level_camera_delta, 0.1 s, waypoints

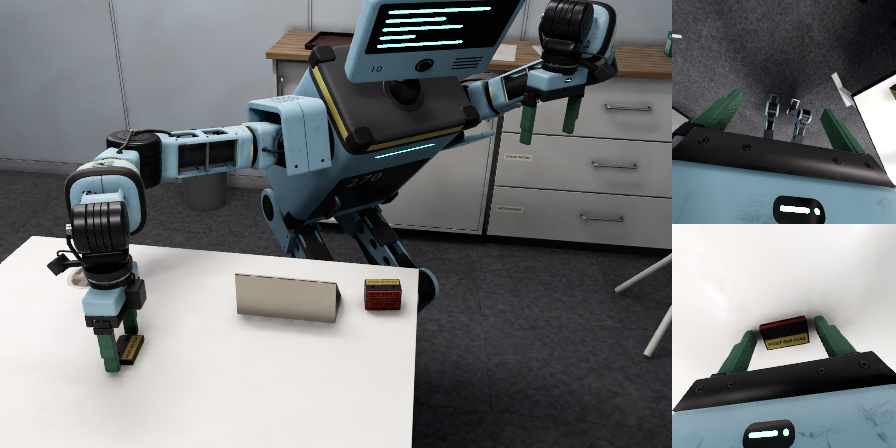R -323 637 799, 0 100 0, 2 0 100, 82. L 414 409 1173, 0 100 0, -84 0 -54, 110. Camera 652, 1 46 89, 100 -2 0

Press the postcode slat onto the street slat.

R500500500500499500464 L500500500
